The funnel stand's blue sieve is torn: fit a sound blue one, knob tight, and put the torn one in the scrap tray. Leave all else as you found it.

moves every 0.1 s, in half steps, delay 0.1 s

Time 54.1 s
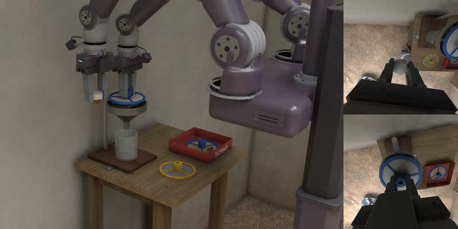C521 R468629629500600500555500583027e523529619 L451616580501600500569500572036e492507556

hold
R502516501
R502532501
R502538501
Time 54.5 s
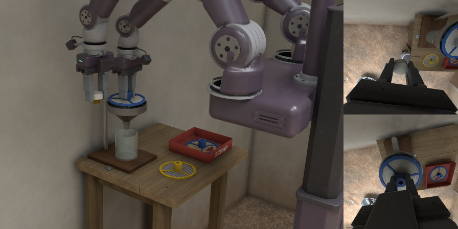C521 R468632629500600500555500583027e523530619 L451616580501600500569500572036e492507556

R503530499
R503516499
hold
hold
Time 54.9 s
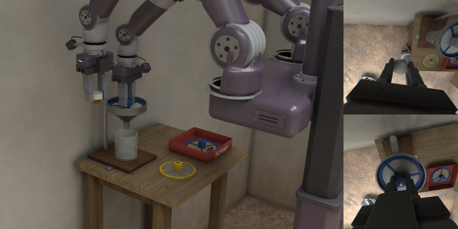C521 R468637629500600500555500583027e521535619 L451616580501600500569500572036e492507556

hold
R502500501500500500525
hold
hold
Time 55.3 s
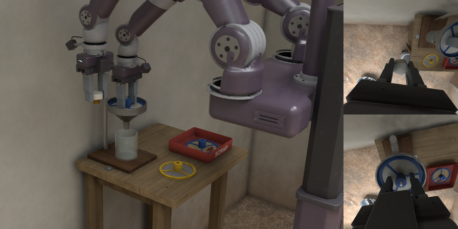C521 R468637629501600500555500583052e521535619 L451616580501600500569500572036e492507556

hold
R504494500
R504476500
R504454500
R504430500
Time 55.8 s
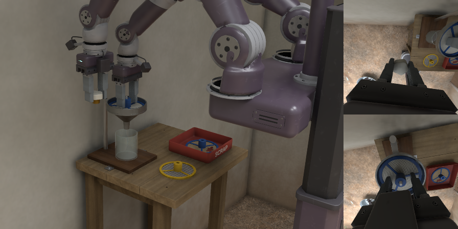C521 R468636629500600500555500583052e522534619 L451616580501600500569500572036e492507556

R512416504 L504498502
R537418519 L509498518500506500500
R566434537500500500500 L516496538500512500500
R590460552 L525496560500518500500
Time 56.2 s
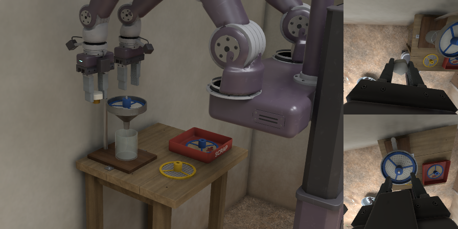C521 R471620631500600500555500583052e527522619 L451616581501600500570500571036e492508557

R600482559 L532496577502522501500
R604492561 L536498591502526501500
R604494561 L536498600502526501500
R605496562 L539496604500526500500
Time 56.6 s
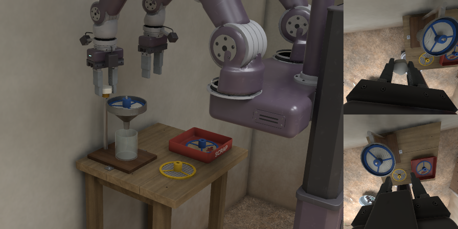C521 R490615642499600500555500583052e539510625 L457616596500600499580500560036e495510565

R606496560 L539498602500526500500
R605496559 L539500599502526501500
R601494557 L535508593503522499500
R589496551 L527522573503516499500
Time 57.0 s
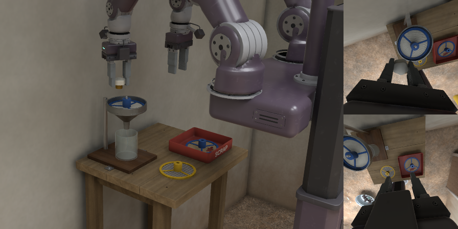C521 R510614655499600500555501583052e551504631 L464616618500600498590501544036e500515577

R574496541 L518538548503510499500
R551498527 L509538523502506501500
R535498516 L503528506
R517498507 L501514498
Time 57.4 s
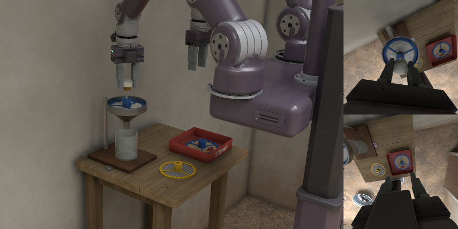C521 R525613664499600499555501583052e559501635 L468622629500600499593500536036e501523584

hold
hold
hold
hold
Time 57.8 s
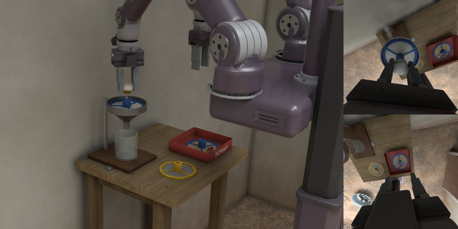C521 R527613665500600500555500583052e560501636 L468624629500600499593500536036e500524585

hold
L499498497
hold
L500498496
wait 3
L499506497
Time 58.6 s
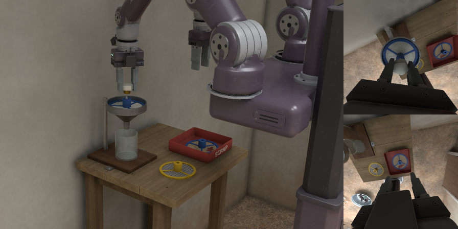C521 R527613665500600500555500583052e560501636 L468624629500600499593500536036e500524584

L500514496
L500518496
L499514497
hold
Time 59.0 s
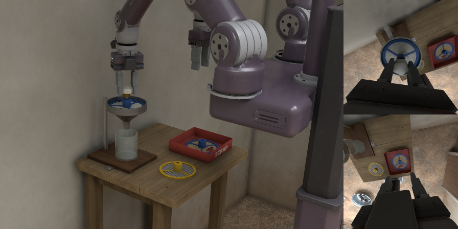C521 R527613665500600500555500583052e560501636 L468627629500600499593500536036e500526585

hold
hold
L500502496500522500500
L500502496500548500500
L500502496500580500500
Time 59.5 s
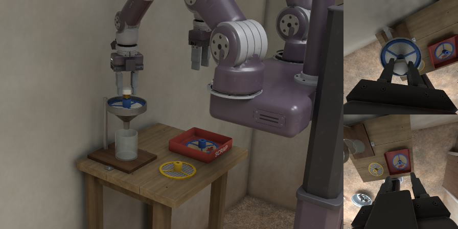C521 R527613665500600500555500583052e560501636 L468628629500600500595500531036e499527585

L500502496500606500500
L500500496499618502500
L500500496499620502500
L500500496499620502500
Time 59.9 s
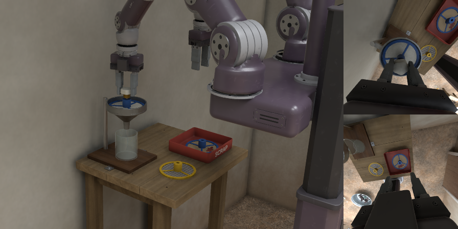C521 R528613665500600500555500583052e560501636 L468628629500600500593500464036e499527585

L500500496499622502500
L500500496499622502500
L500500496499620502500
L500500496499620502500
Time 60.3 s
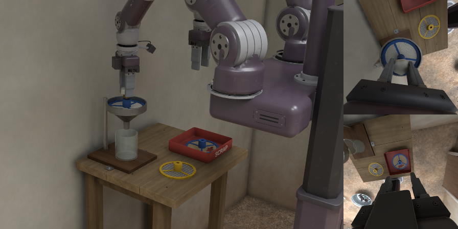C521 R527613665500600500555500583052e560501636 L468628629500600500534500406036e500526585

L500500496500620500500
L499500497500620500500
L499500497499620502500
L499500497499620502500
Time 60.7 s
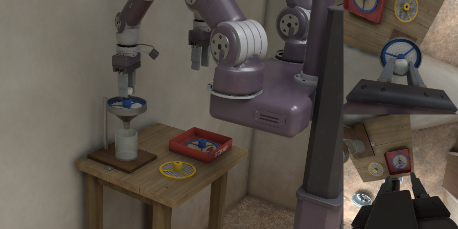C521 R527613665500600500555500583052e560501636 L468628629500600500451500413036e500526585

R499498497 L499500497499620502500
L499500497499620502500
L499500497499620502500
L499500497499620502500
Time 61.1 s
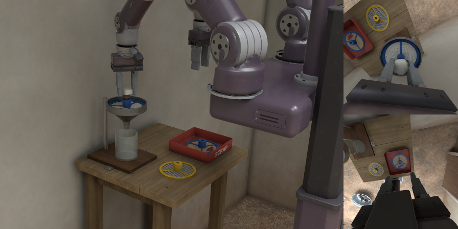C521 R527613665500600500555500583052e560501636 L468628629500600501402501481036e499527585

L499500497499620502500
L502500496501620503500
L502500496501618503500
L502500496501618503500
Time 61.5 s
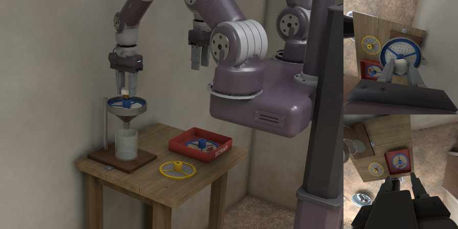C521 R527613665500600500555500583052e560501636 L468628629501600500421501562036e499527585

L502500496501620503500
L502500496501620503500
L502500496501620503500
L502500496502620501500
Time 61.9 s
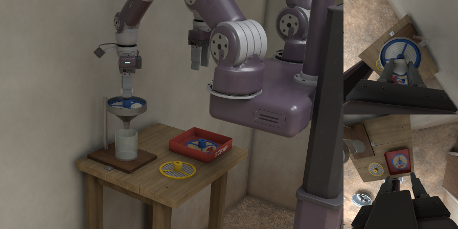C521 R527613665500600500555500583052e560501636 L468628629501600500495500600036e499527585

L502500496500612500500
L502500496500572500500
L502500496500530500500
hold
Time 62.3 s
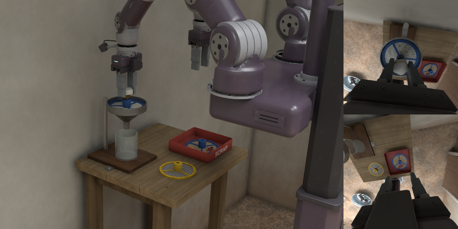C521 R527613665500600500555500583052e560501636 L468628629500600500563500578036e500527585

hold
L502500496500494500516
L502500496500480500500
L499498497500442500500
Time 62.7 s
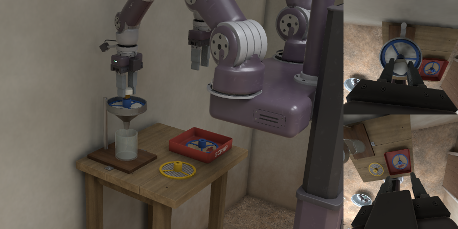C521 R527613665500600500555500583052e560501636 L468628629500600500564500577044e500527585

L499496497501402498500
L501498498503382499500
L501498498502378501500
L501498498500376500500
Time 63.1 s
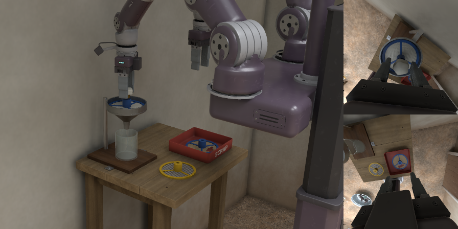C521 R527613665500600500555500583052e560501636 L468628629501600500510500600052e499527585

L501496498500376500500
L501498498500376500500
L501498498501378498500
L501498498501378498500
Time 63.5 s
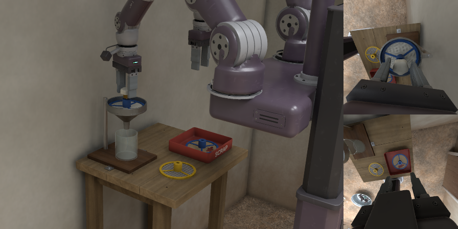C521 R527613665500600500555500583052e560501636 L468628629500600500429500570052e500527585

L501498498500376500500
L502498496500376500500
L502498496500378500500
L501498498502378501500
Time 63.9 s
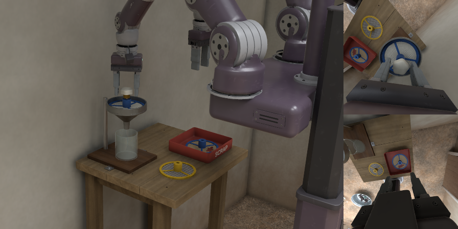C521 R527613665500600500555500583052e560501636 L468628629500600500401500490052e500527585

L501498498502376501500
L501498498503376499500
L501498498501378498500
L499498497501378498500
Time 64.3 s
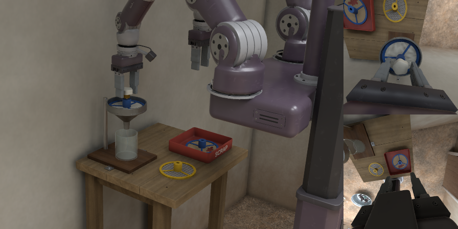C521 R527613665500600500555500583052e560501636 L468628629499600500445500416052e500527585

L502498496500376500500
L502498496500376500500
L502498496502378501500
L501498498502378501500
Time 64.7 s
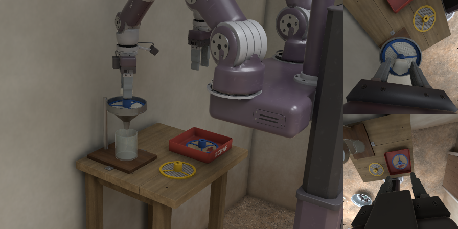C521 R527613665500600500555500583052e560501636 L468628629500600499530499405052e500527585

L501498498500376500500
L501498498501376498500
L501498498503378499500
L501498498502378501500
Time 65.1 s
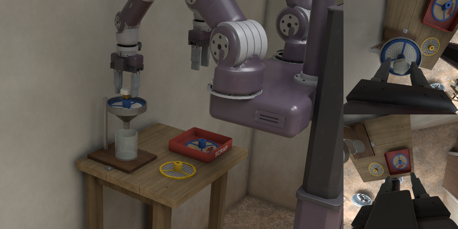C521 R527613665500600500555500583052e560501636 L468628629500600499593499463052e500527585

L502498496500384500500
L502498496500426500500
L501498498500472500500
L501498498
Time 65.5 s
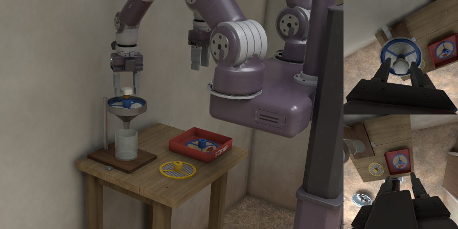C521 R527613665500600500555500583052e560501636 L468628629501600499593500536052e500527585

L501498498500500500500
hold
L501498498500502500460
L502498496500506500460
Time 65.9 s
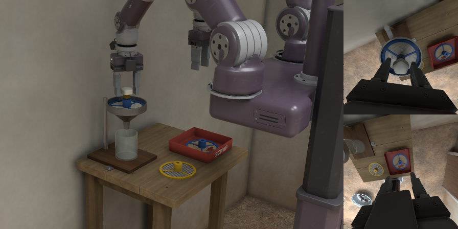C521 R527613665500600500555500583052e560501636 L468628629501600499593500538051e500527585

L502498496500518500462
L499498497500556500500
L499498497500598500500
L499498497500620500500
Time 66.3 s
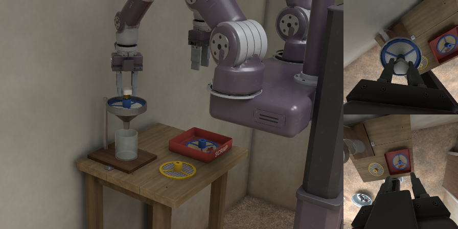C521 R527613665500600500555500583052e560501636 L468628629500600499599500511036e500527585

L499498497500624500500
L501498498500622500500
L502498496500622500500
L502498496500624500500
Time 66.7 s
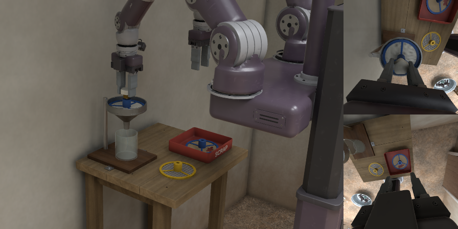C521 R527613665500600500555500583052e560501636 L468628629500600499572500431036e500527585

L502498496499624502500
L502498496499622502500
L502498496500622500500
L502498496500624500500
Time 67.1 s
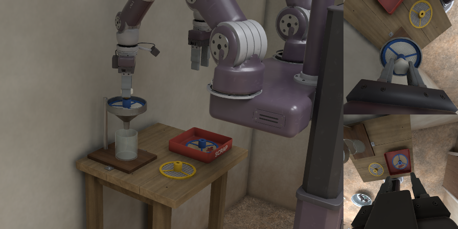C521 R527613665500600500555500583052e560501636 L468628629499600500492500400036e500527585

L502498496499624502500
L500498496499624502500
L500498496499624502500
L500498496499622502500
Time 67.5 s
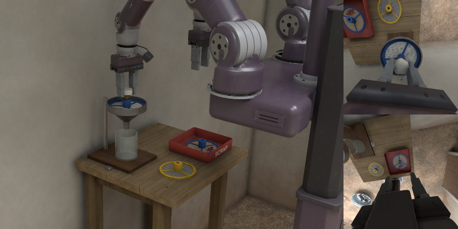C521 R527613665500600500555500583052e560501636 L468628629500600501417500444036e500527584

L500498496499622502500
L500498496499624502500
L500498496499624502500
L500498496499622502500
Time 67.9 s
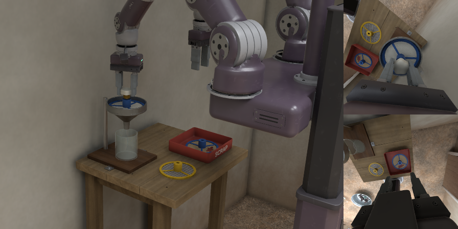C521 R527613665500600500555500583052e560501636 L468628629501600501404501528036e500527584

L500498496499622502500
L500498496501624503500
Re500502500 L500498496501624503500e497496505
L500498496501624503500
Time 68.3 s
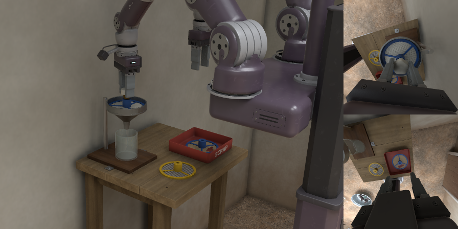C521 R527613665500600500555500583052e560501636 L468628629501600500461500592036e499527584

L500500496501624503500
L500500496501624503500
L500500496500614500500
L500498496500574500500
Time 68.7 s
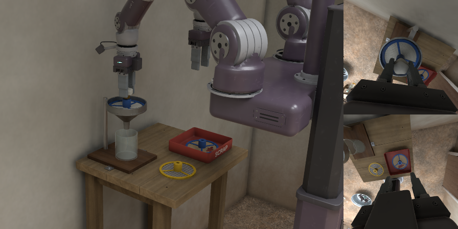C521 R527613665500600500555500583052e560501635 L468628629500600500546500589036e499527585

hold
hold
L499498497500500500500
hold
hold
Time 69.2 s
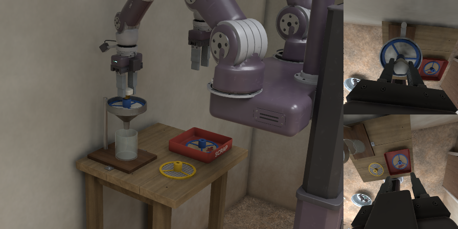C521 R527613665500600500555500583052e560501636 L468628629501600500565500576036e499527585

L499498497500494500516
L500498496500482500500
L502498496500442500500
L501498498502402501500
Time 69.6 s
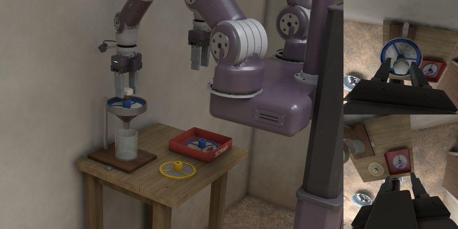C521 R527613665500600500555500583052e560501636 L468628629501600499557500582052e499527585

L501498498502382501500
L501498498500378500500
L501500498501376498500
L501500498501376498500
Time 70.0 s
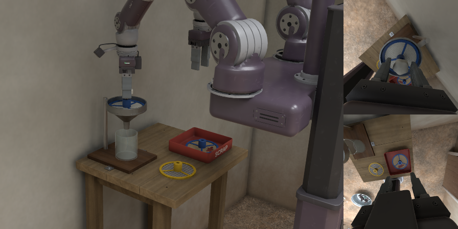C521 R527613665500600500555500583052e560501635 L468628629500600500477500597052e499527585

L502498496500376500500
L502498496500378500500
L503498499500378500500
L501498498500376500500
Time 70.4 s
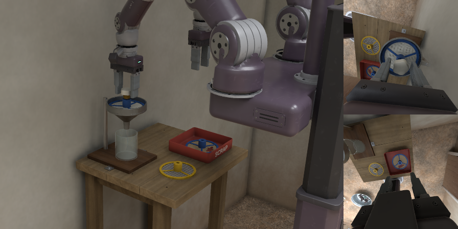C521 R527613665500600500555500583052e560501636 L468628629500600500410500544052e499526585

L501498498500376500500
L501498498503378499500
L501498498503378499500
L502498496500376500500
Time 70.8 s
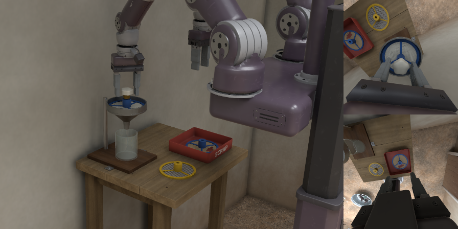C521 R527613665500600500555500583052e560501636 L468628629500600501409500458052e500527585

L502498496500376500500
L501498498500378500500
L501498498503378499500
L501498498503376499500
